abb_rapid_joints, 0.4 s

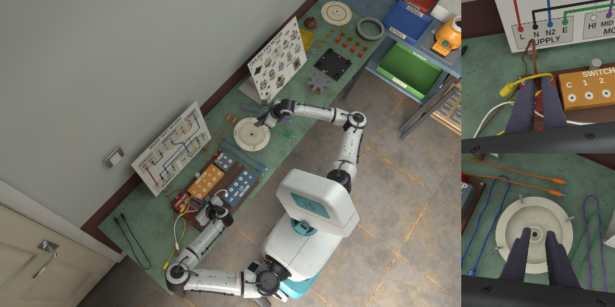R joints 66 75 -67 105 77 -67 16, 521 -378 170, 41 11 -91, 26 -97 0, 23. L joints 90 40 -111 128 29 -79 102, 509 137 161, 73 0 -68, 0 -100 0, 11. Torso joints 388. Base. Camera 138 430 1825, 21 -33 -92, -77 -63 5
T_ROB_R: MoveAbsJ [65.8,74.6,-66.7,105.3,77.3,-67.5,15.7], vmax, fine, tool0;
T_ROB_R: g_MoveTo 23.5;
T_ROB_L: MoveAbsJ [90.2,39.5,-110.8,127.6,29.2,-78.9,102.0], vmax, fine, tool0;
T_ROB_L: g_MoveTo 11.0;
Set_torso [388.3];
Set_base [0.0,0.0,0.0];

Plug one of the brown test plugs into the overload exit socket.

T_ROB_R: MoveAbsJ [66.6,74.7,-67.2,105.3,77.7,-67.6,15.6], vmax, fine, tool0;
T_ROB_L: MoveAbsJ [84.9,35.8,-113.9,124.6,19.8,-80.0,106.7], vmax, fine, tool0;
T_ROB_L: g_MoveTo 0.2;
Set_torso [385.7];
